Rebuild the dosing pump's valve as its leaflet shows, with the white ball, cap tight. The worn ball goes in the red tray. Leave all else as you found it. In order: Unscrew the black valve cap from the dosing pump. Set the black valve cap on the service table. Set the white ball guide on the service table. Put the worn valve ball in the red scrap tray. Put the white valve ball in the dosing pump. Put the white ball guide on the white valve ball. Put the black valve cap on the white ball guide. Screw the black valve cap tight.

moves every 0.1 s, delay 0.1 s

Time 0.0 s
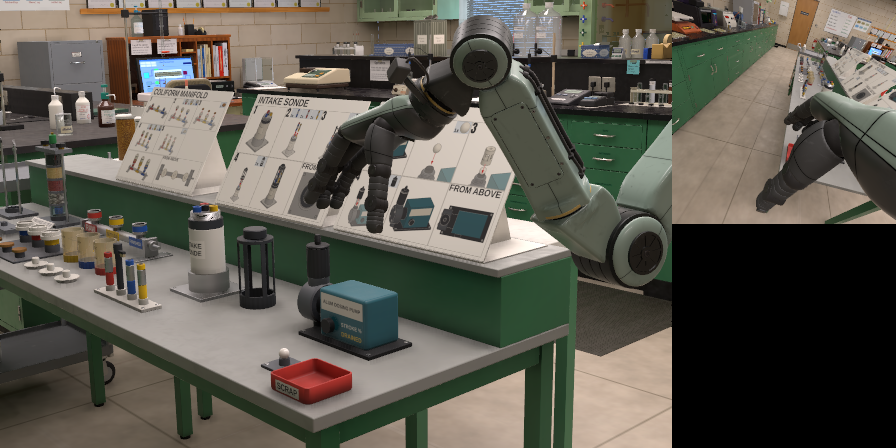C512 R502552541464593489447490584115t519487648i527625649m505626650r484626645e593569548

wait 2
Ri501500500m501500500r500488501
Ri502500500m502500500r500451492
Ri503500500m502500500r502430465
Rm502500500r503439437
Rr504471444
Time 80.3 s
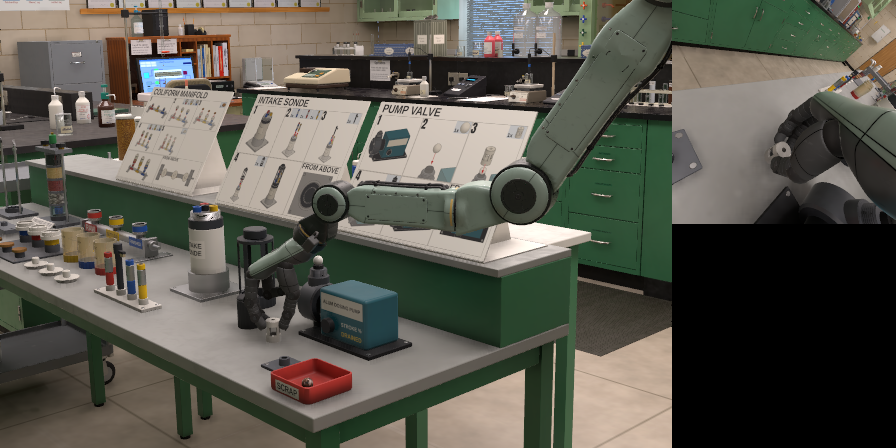C512 R469630665500600500407500536020t520537648i531575649m508576649r487549572e577564625

R500475500
R500465500t501508498i499496500r500501497
R500460500t501510497i499495499m500495498
R500457500t501511497i499494499m500494498r500502499
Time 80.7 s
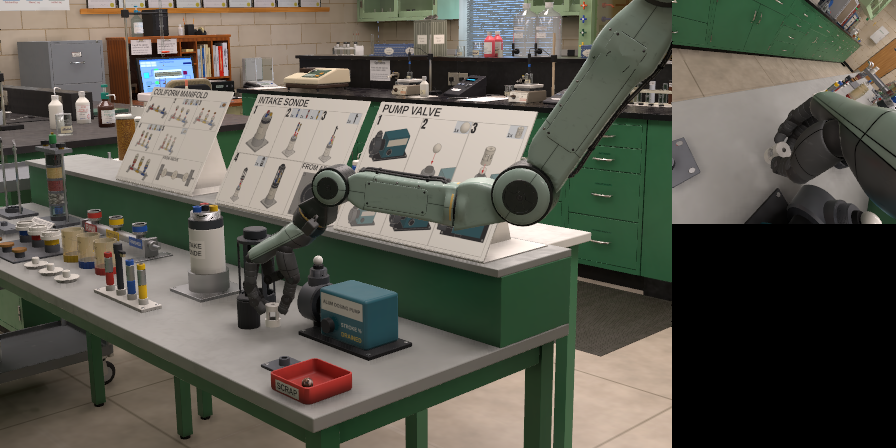C512 R469618665500600501407499536020t520537648i531575650m508576650r487550568e578564625

R501458501499501499500
R507460506499502499500
R515462512500503500500
R526469520500505500500
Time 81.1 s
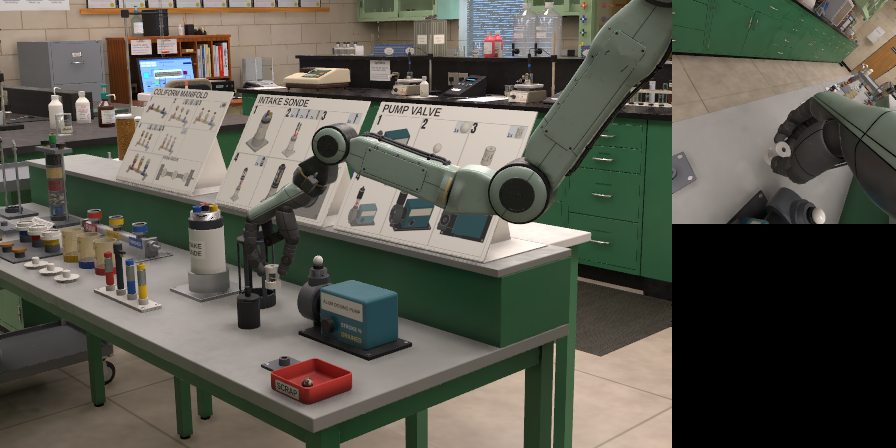C512 R471600667500600500407499538019t520537648i531575650m508576650r487552568e578564626

R534475525499507499500
R536480527499507499500
R532485525500506499500
R523498518500504499500
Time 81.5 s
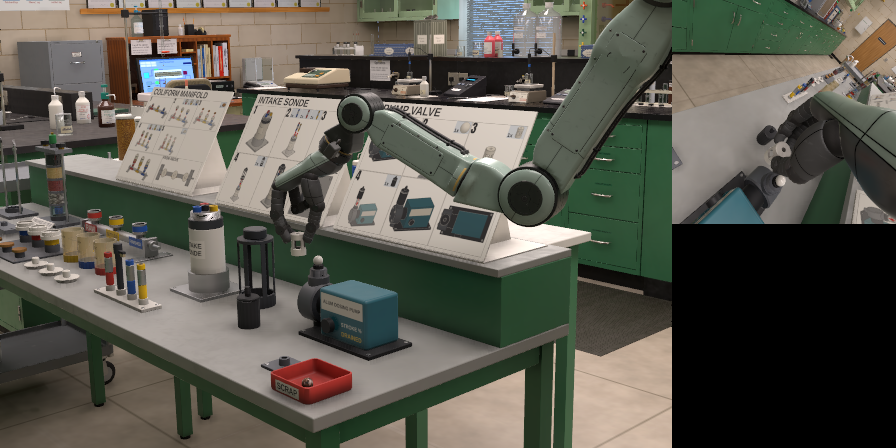C512 R483590676499600500411499546019t520537648i531575650m508576650r487552568e582566629

R514511510500502499500
R506511505
hold
hold
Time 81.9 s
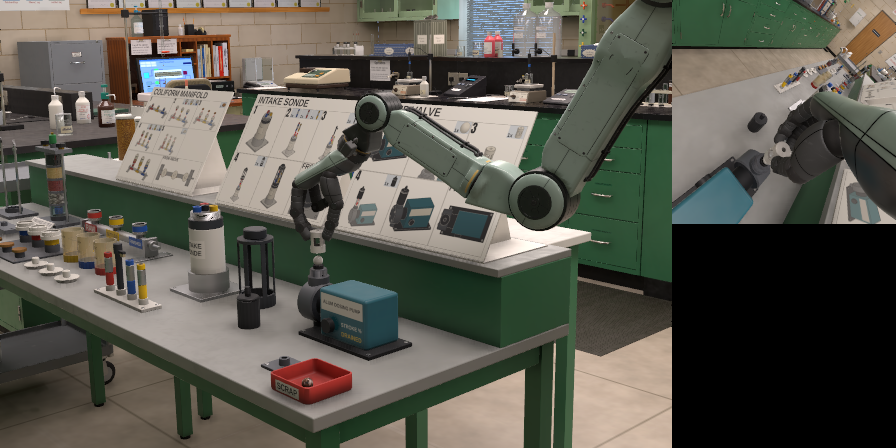C512 R490592682500600500413500549019t520537648i531575650m508576650r487552568e586568629

hold
R501504500
R501509499
R501511499
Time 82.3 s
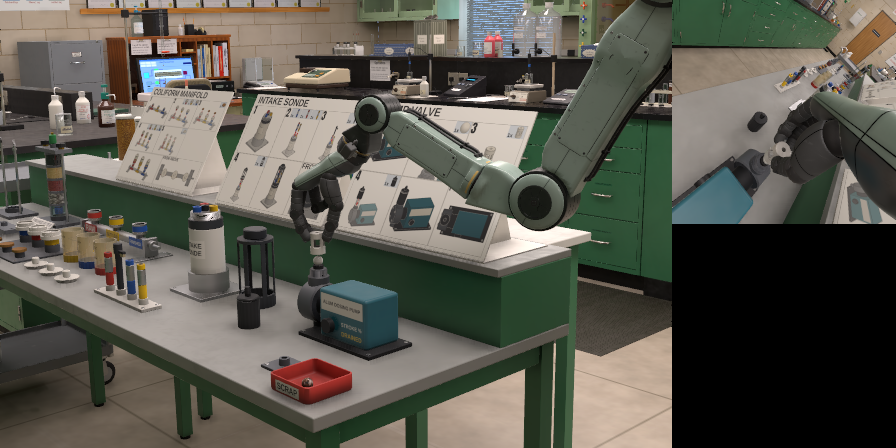C512 R490593681500600500413500549019t520537648i531575650m508576650r487552568e587568629

R500510500
R500509500
R500509500
R500509500
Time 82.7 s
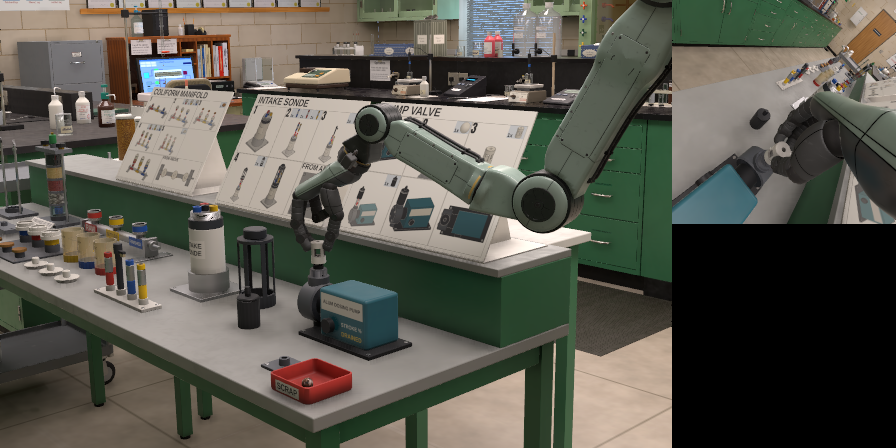C512 R490598681500600500413500549019t520537648i531575650m508576650r487552568e588569628

R500508500
hold
R500501500
hold
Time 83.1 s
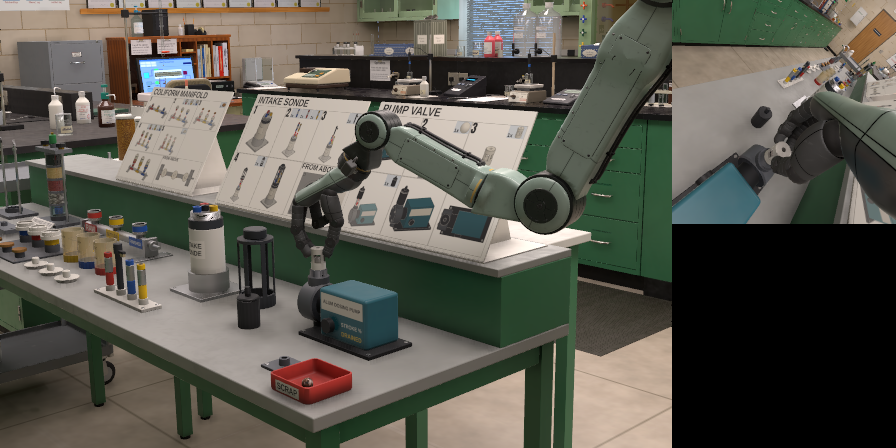C512 R490600681500600500413500549019t520537648i531575650m508575650r487552568e589569628

hold
Rt500505499i499497499m500497499
Rt500499500i500499500m500499500
Ri500501500m500501500
hold
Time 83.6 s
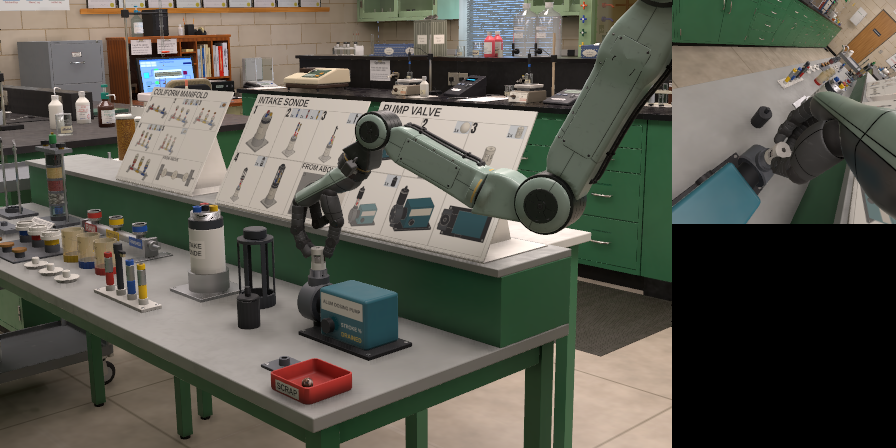C512 R490600681500600500413500549022t520535648i531575650m508576650r487552568e589569628

Rt500500499i500502500m500502500
Rt500499500
Rt500495500i500506500m500506500r500500501
R500500500t500493501i500507500m500507500r500498505
Rm500505500r500497508
Rt500498500r500497508
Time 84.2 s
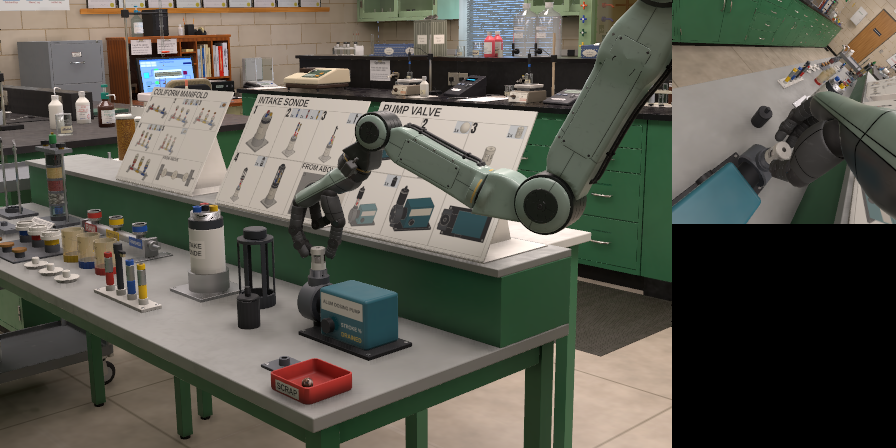C512 R490600681500600500413500549035t519529649i531583650m508584650r487550572e589569628

Rr500499506
Rr500499504
R500493500
R500480500t500499500
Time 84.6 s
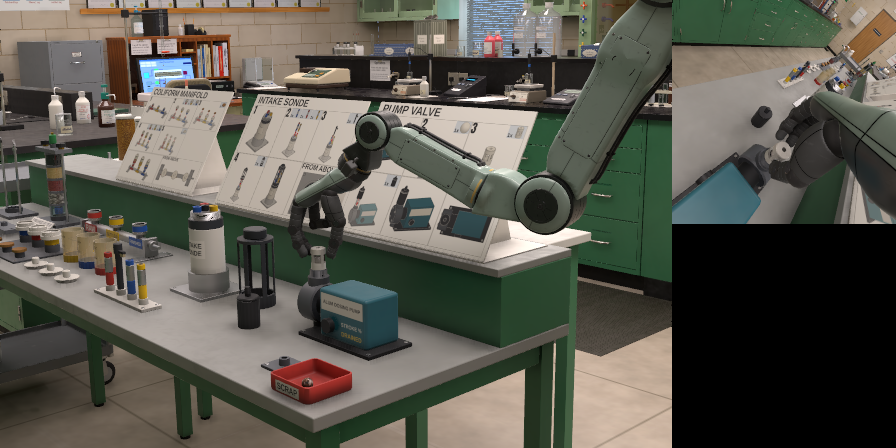C512 R490599681500600500413500549036t520529648i531584650m508584650r487548579e588569628

R492475501r500500501
R478478504500499499500
R465487507500498499500t500496500i499503500m500504500
R455497509500498500500t500493500i499507500m500507500
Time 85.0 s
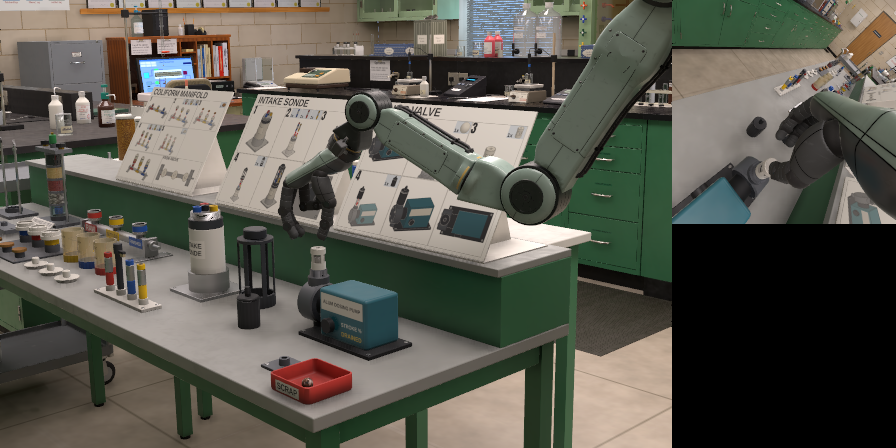C512 R481590683500600500412500548038t519528648i531585650m508584650r487548580e579563632

R452505509500498500500t500490500i500510500m500510500
R455507508501497501500t500491500i500509500m500509500
R461510507
R469518506500499501500
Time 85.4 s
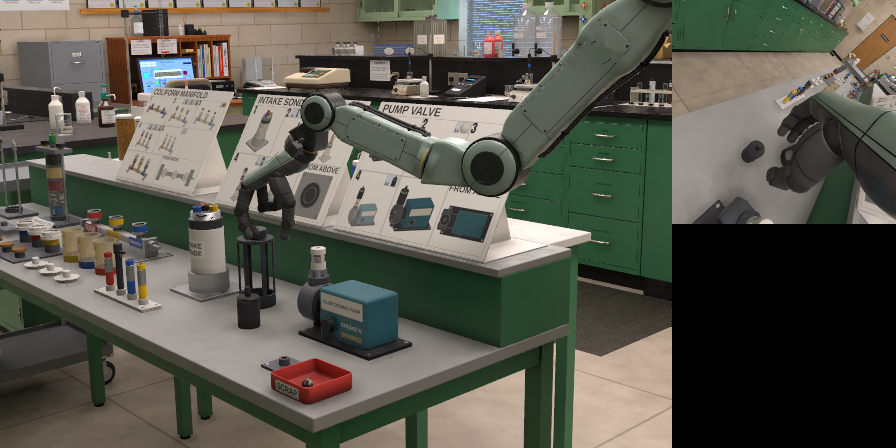C512 R462593687501600500411501545059t519518648i531595650m508595650r487548580e565551638

R478526504500499501500
R488532502
R495533501
R498530501
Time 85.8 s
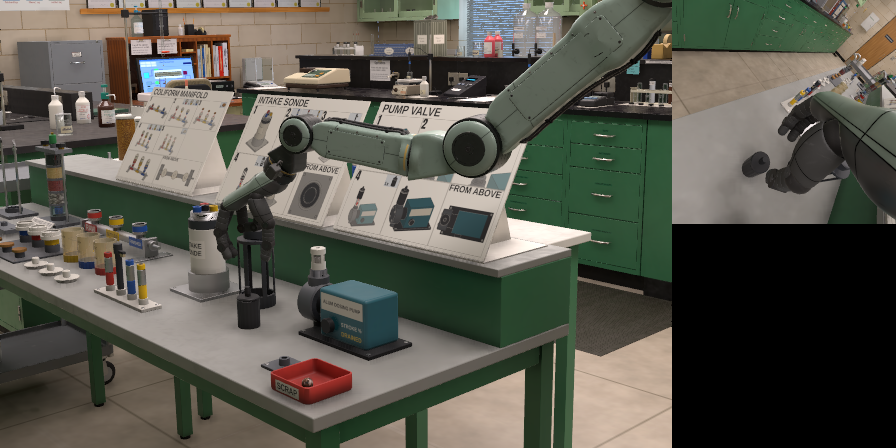C512 R455606688501600499410502544060t519517648i531596650m508596650r487548580e560546639

R498522501
R499512500
hold
R501501500
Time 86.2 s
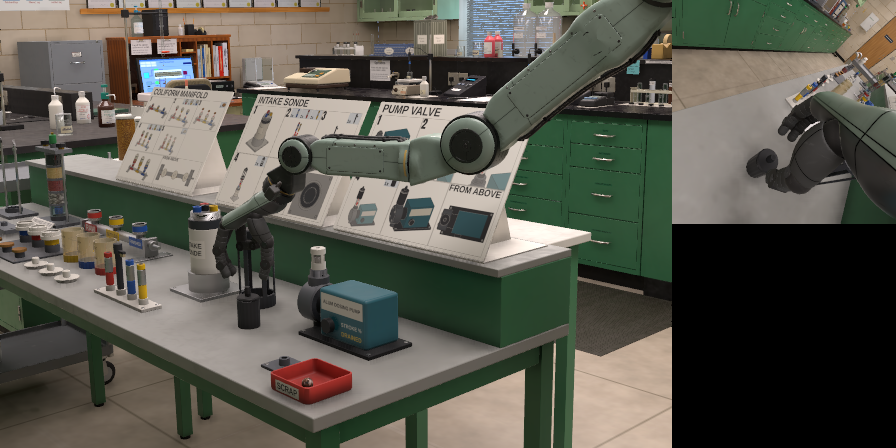C512 R454612688500600500410501544060t519517648i531596650m508596650r487548580e559545640

hold
hold
R501509501t500501501i500499500m500499500
R501518501t500504501i500496500m500496500
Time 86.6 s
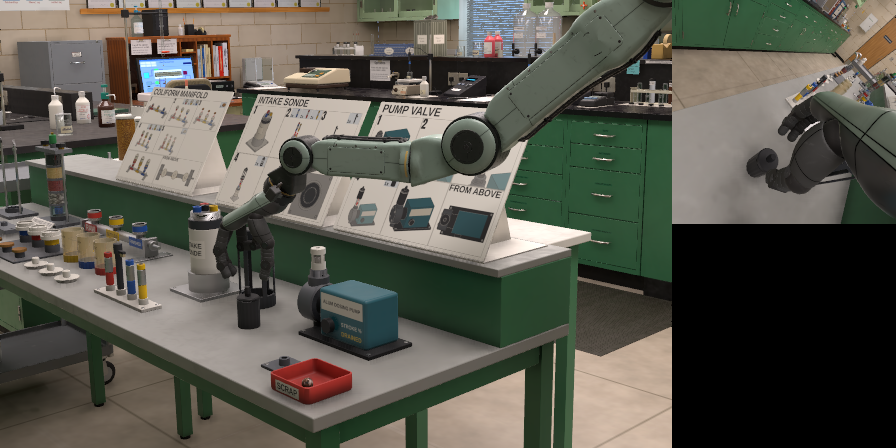C512 R454613688500600500410500544060t519517648i531596650m508596650r487548580e559545640

R500521501t501508500r500500499
R500519501t500501500i500499500m500499500r500501500
R500519500t500503500i500498500m500498500r500501500
R500518500t500498500i500499500m500499500r500500501
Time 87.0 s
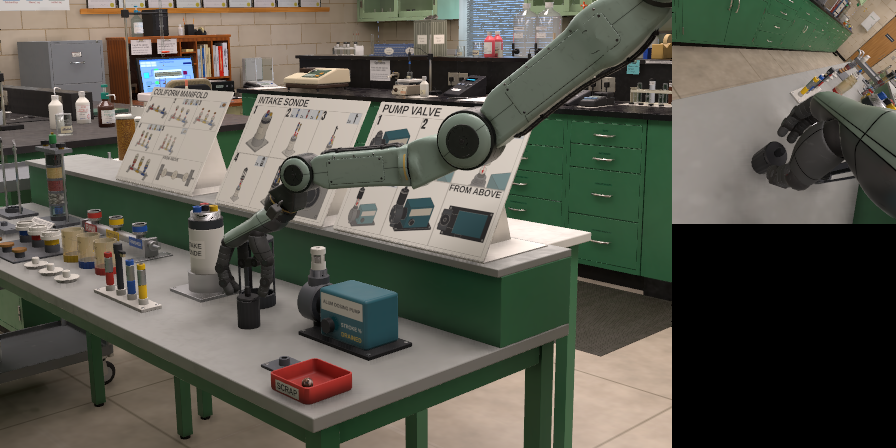C512 R455622688501600500410501544053t520521649i531593650m508593650r487549579e557542641

R500516500
R500514500t500499500
R500508500
hold
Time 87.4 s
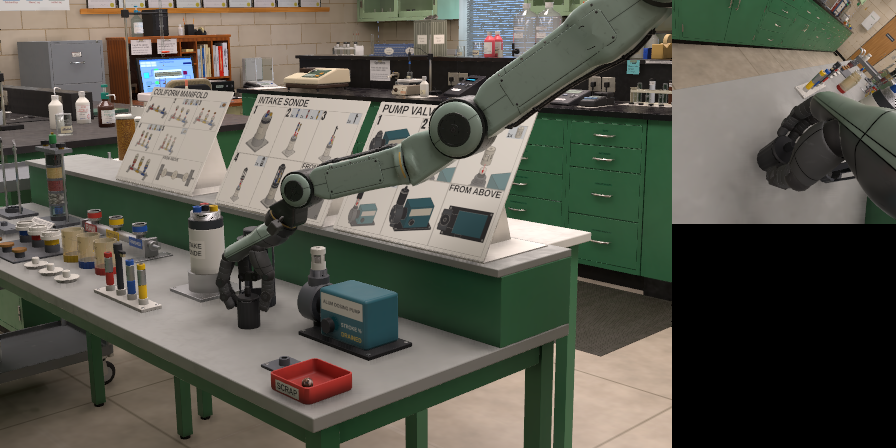C512 R455628688500600500410500544052t520520649i530591650m508592650r487548580e554538643

hold
Rt500502500i500498500m500498500
Rt500506500i500494500m500495500
Rt500509500i500491500m500492500
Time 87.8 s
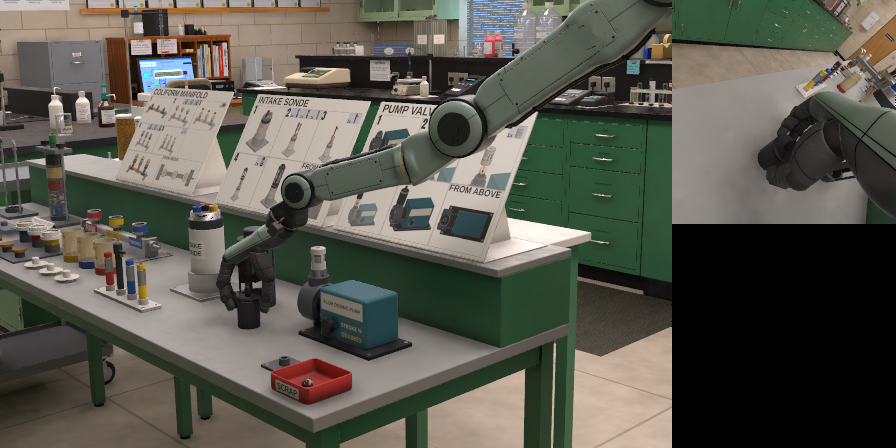C512 R455628688500600500410500544048t520522649i530589650m508590650r487548580e554539643

Rt500511500i500489500m500490500
Rt500505500i500494500m500495500
Rt500506498i500496499m500498499r500500499
Rt502522494i499490497m500492496r500500497
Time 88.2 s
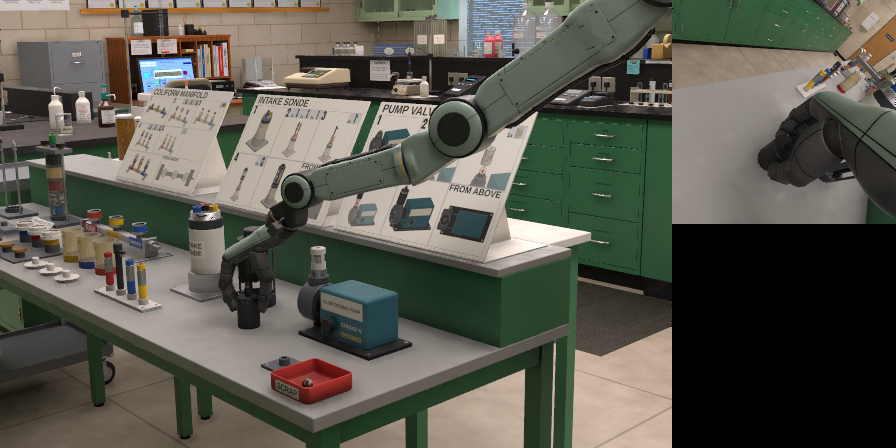C512 R455628688500600500410500544039t519526649i531583651m508584650r487548580e554539643

Rt504535489i498484495m500486494r500500496
Rt504538487i497481494m499483493
Rt505539487i497479494m499482494r500500496
hold
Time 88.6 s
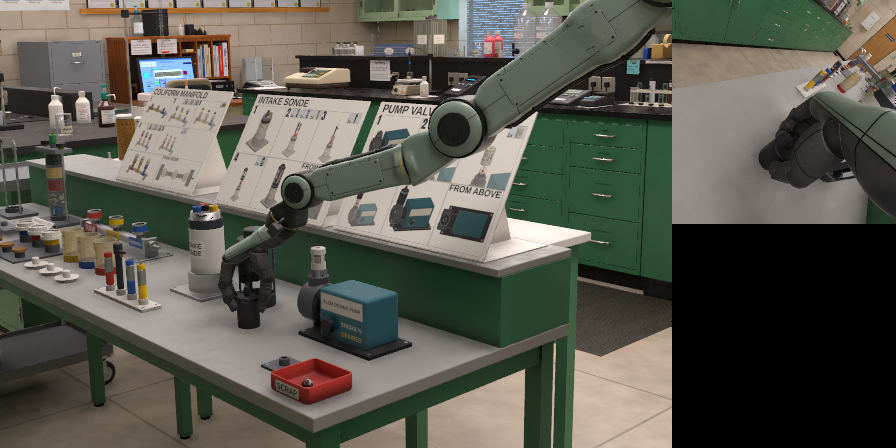C512 R455628688500600500410500544035t519529648i531583650m507583649r487548576e554539643

Rm500482494r500500497
Rt505537487i497480494m500483494r500501497
R500498500500499500500t505534489i498482495m500484495r500501497
R500488500500497500500t504533490m500485495r500501497
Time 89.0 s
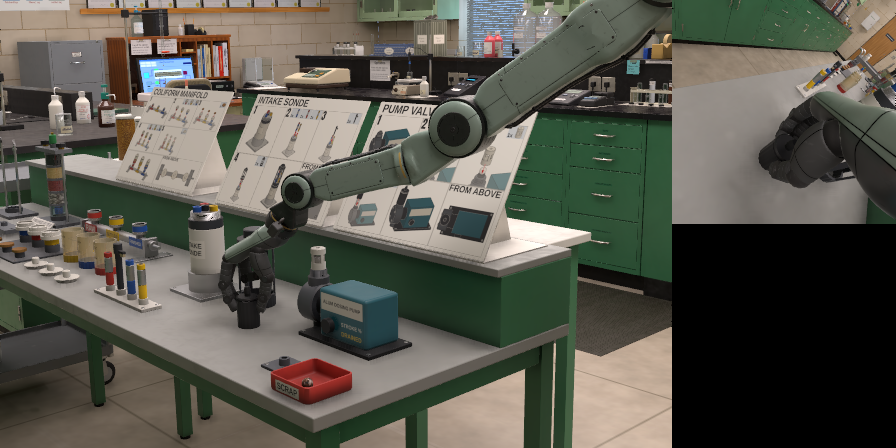C512 R455628688500600500410500544035t519529649i531583650m507583649r487549572e554539643

R500475500500494500500t504531490i498483495r500501497
R500466500500490500500m500486495
R500460500500487500500t504529491i497484496r500501498
R500458500500485500500m500487495r500501498
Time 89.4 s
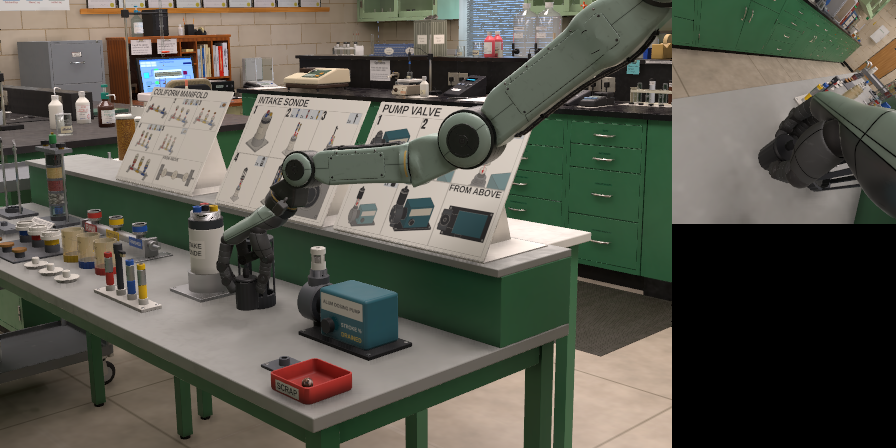C512 R454614688500600500405500530035t519529649i532583650m508583650r487550569e559544642

R500458500500484500500
R501458500499484500500
R503459500499484499500
R509466500499483499500
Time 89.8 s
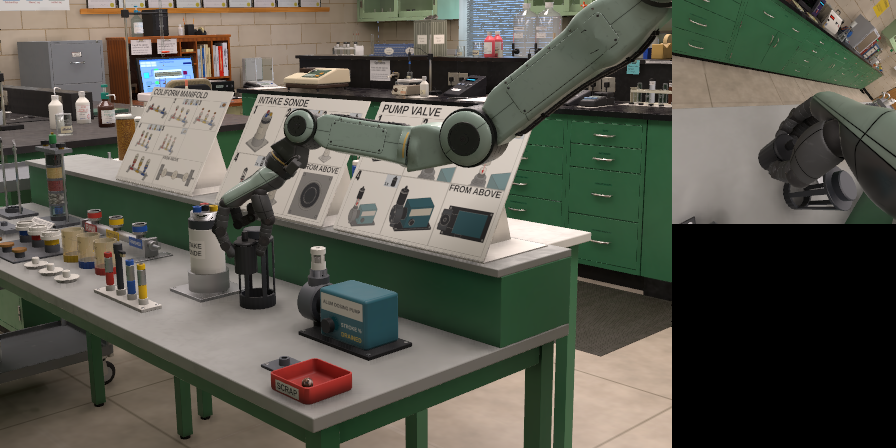C512 R455596688500600501400500506036t519529649i531583650m508583650r487551567e559542646

R516476498499482500500
R522484496499482500500
R525489496499482499500
R526491495499482499500
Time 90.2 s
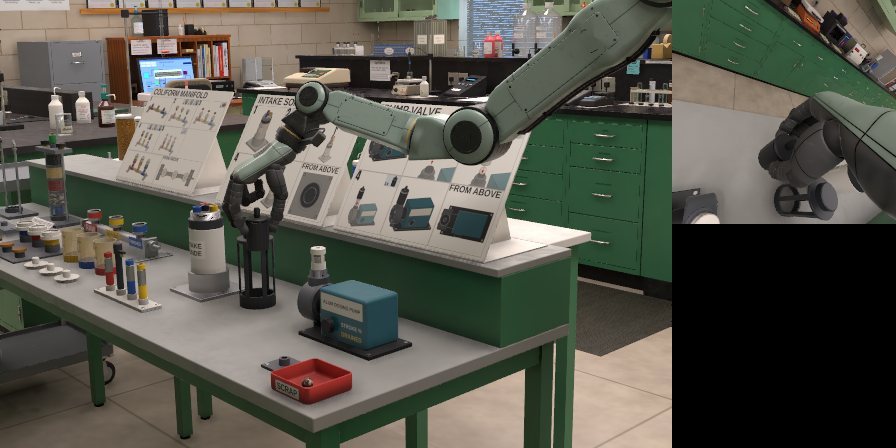C512 R464588686499600501402499479036t519529649i531583650m508583650r487551567e563543649

R527491496499482499500
R527492496499482499500
R527492496499482499500
R526491495500482499500
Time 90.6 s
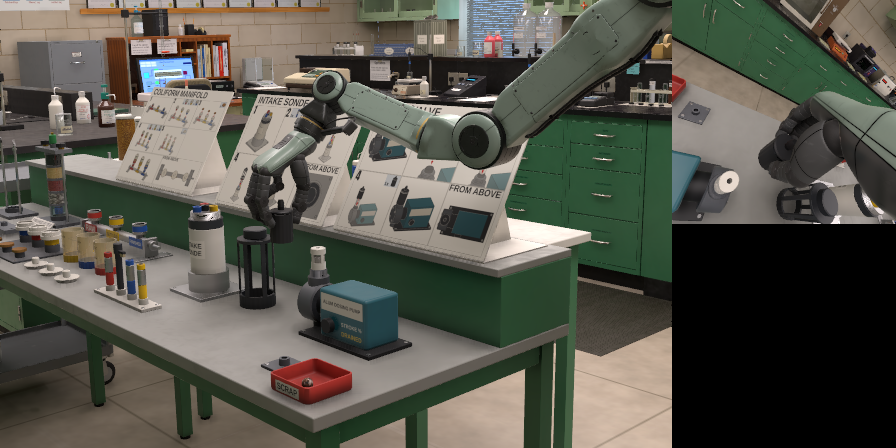C512 R476584684499600501412499453036t519529649i531583650m508583650r487551567e567545651

R526491495500482499500
R525492495499482499500
R523495496499484499500
R518504498499490498500t505529491
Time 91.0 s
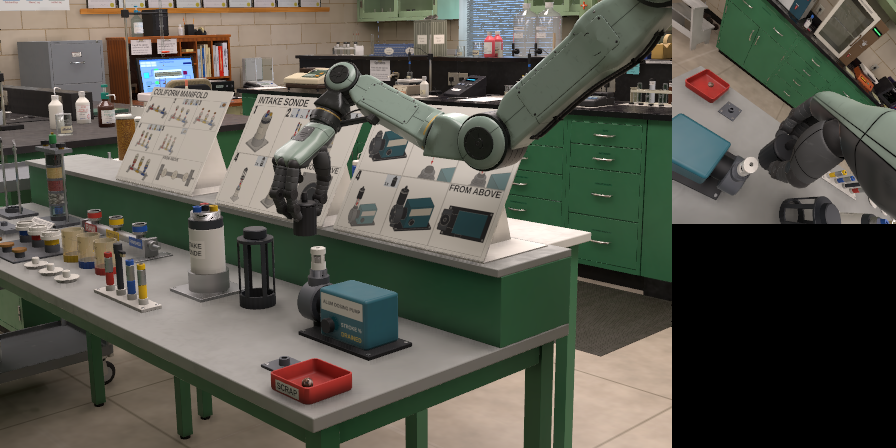C512 R487580682499600501427500432036t519529649i531583650m508583650r487551567e569546653

R512512498499496499500
R506510499
R502504500
R500500500500500499500
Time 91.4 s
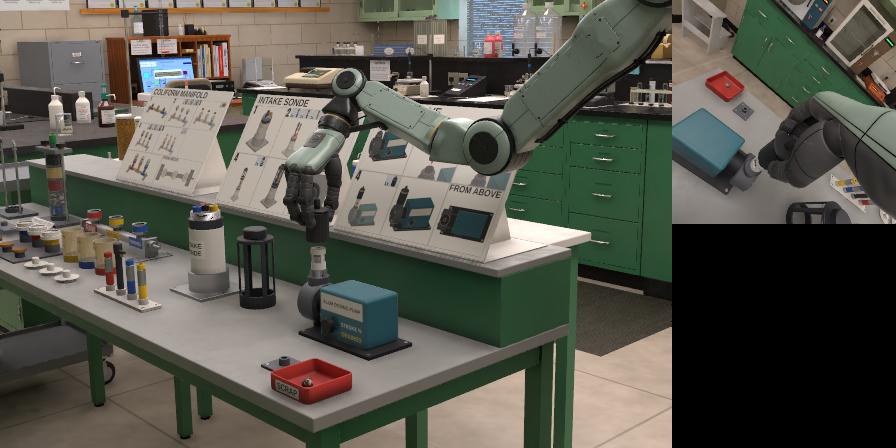C512 R490584682499600500430500429036t521529649i531583650m508583650r487551567e571548653

hold
R500500500500499500500
R500503500500495500500
R500507500500491500500
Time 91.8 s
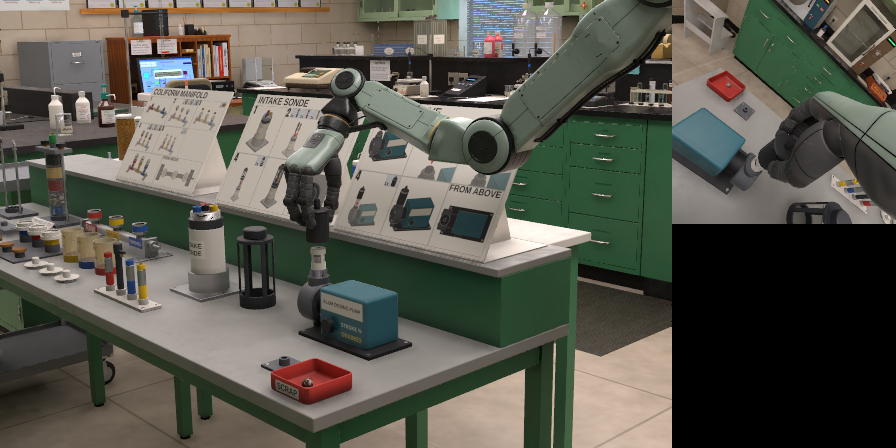C512 R490584682500600500431500428036t521529649i531583650m508583650r487551567e571548653

R500511500500488500500
R500514500500485500500
R500514500500482500500
R500514500500482499500
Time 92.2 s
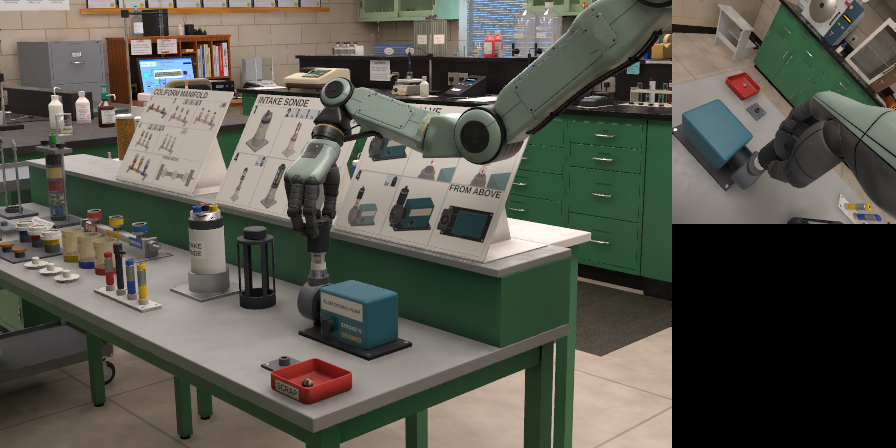C512 R490590682500600500451500413036t521529649i531583650m508583650r487551567e566541656

R500513500500484499500
R500512500500485500500
R500510501500488500500
R500507500500493500500
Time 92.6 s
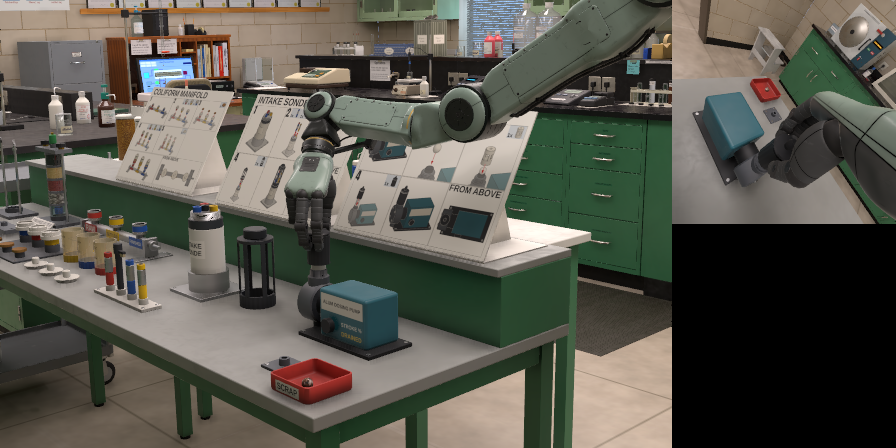C512 R490596682501600500472500404036t521529649i531583650m508583650r487551567e560532659

R500506500500496500500
R500507500
R500506500
R500506500t503530491i497483495
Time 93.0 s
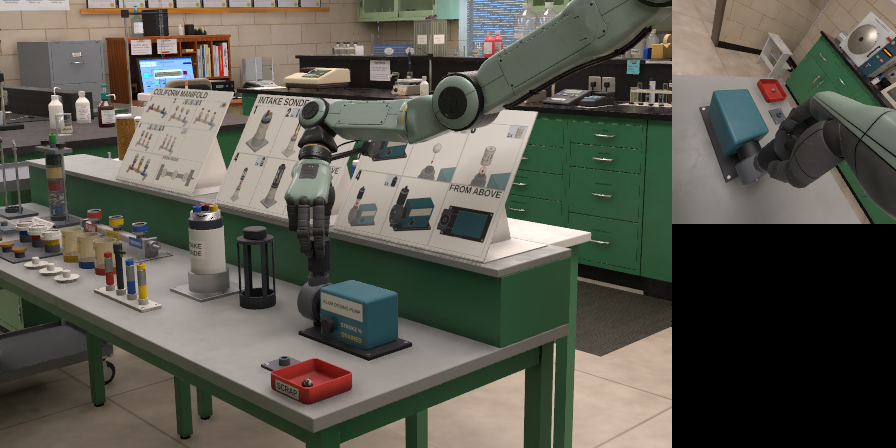C512 R490599682501600500475500403036t521529649i531583650m508583649r487551567e558529660

R500504500
Rt503527492i498484496m500488496
Rt503530490i498482495m500486495
Rt504531490
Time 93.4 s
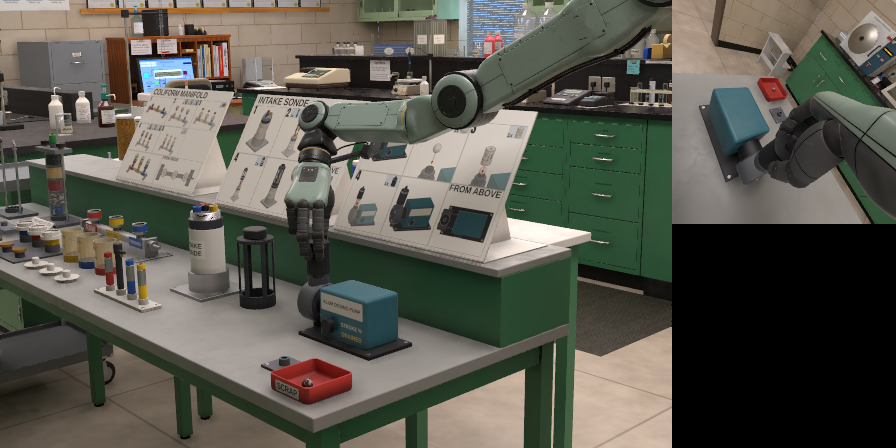C512 R490600682500600500475500403036t520529649i531583650m508583649r487551567e558529660

R501501500500501500500
R501501500500505500500t504532490
R501501500500510500500i497482495m499485495
R501501500500517500500
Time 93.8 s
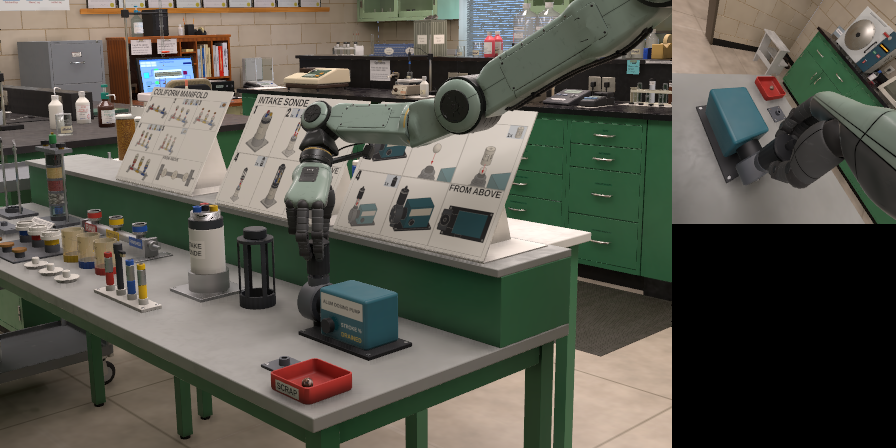C512 R490600682500600500468500405035t519529648i531583650m508583649r487551567e561533659

R501501500501523500500
R501501500501525500500
R501501500500527500500
R500501500500531500500
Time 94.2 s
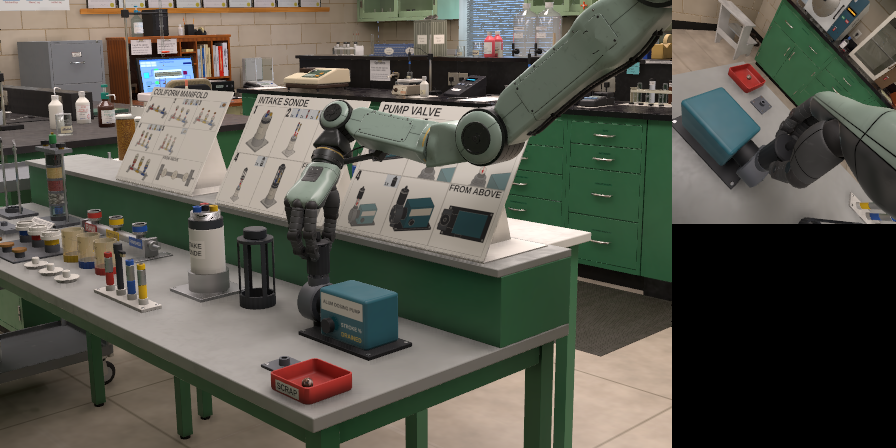C512 R490600682501600500435500424035t519529648i531583650m507583649r487551567e570547653

R500501500500535500500
R500501500500537501500
R500501499501538500500
R500501499501538500500
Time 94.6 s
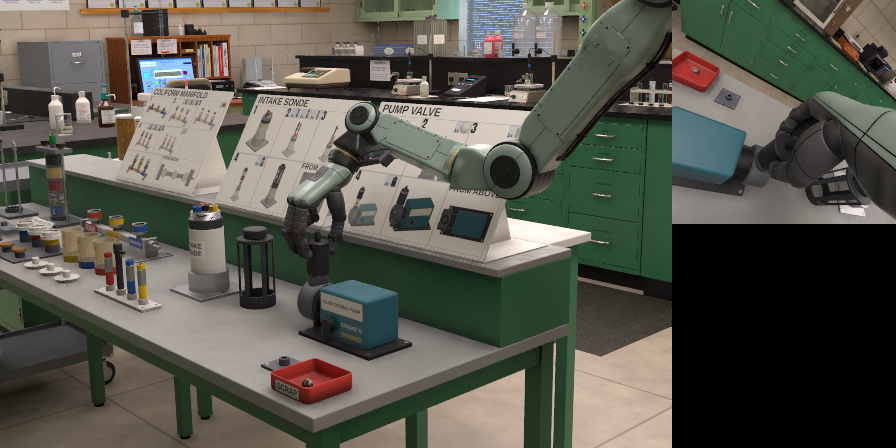C512 R490600682501600500405501469035t519529649i531583650m507583649r487551567e581560643

R500501500501537500500
R500501500501536500500
R499501500500535500500
R499501500500534500500
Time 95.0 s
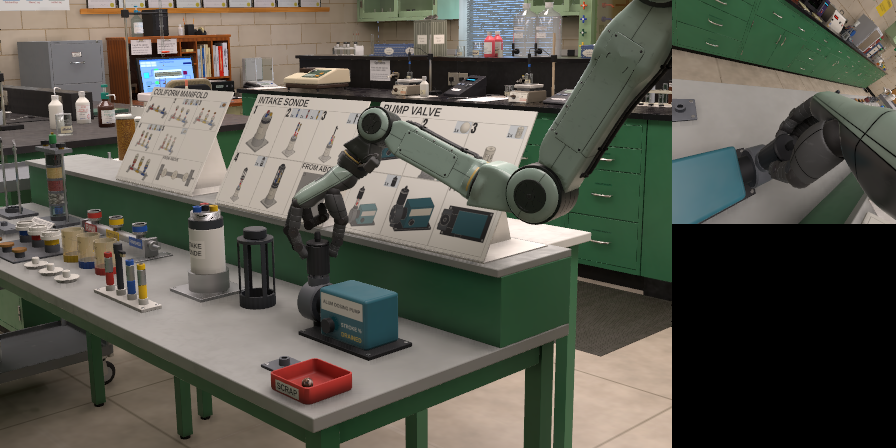C512 R490600682501600499403501523035t519528649i531583650m507583649r487551567e587567632

R499501500501533500500t505531490m500487495
R499501499501533500500
R499501500501534500500
R499501500501534500500
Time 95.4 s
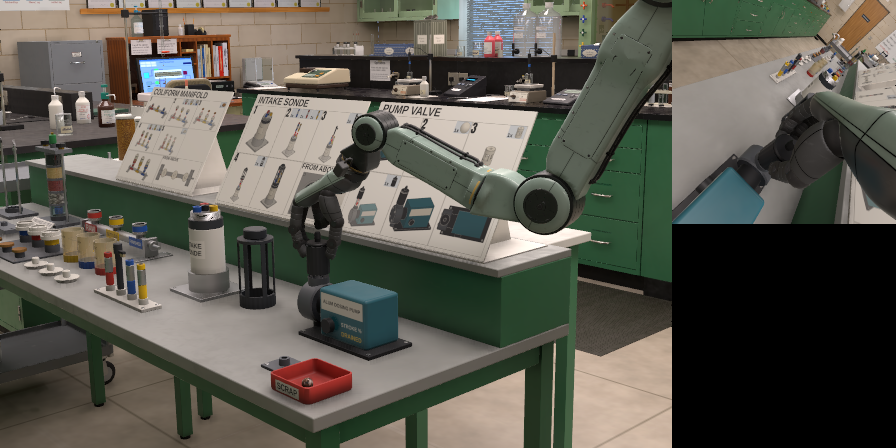C512 R490600682500600499427500568035t520528649i531583650m507583649r487551567e587569626

R499501500501534499500
R499501500500535499500t505533490m500486496
R499501500500537500500
R499501500501538499500
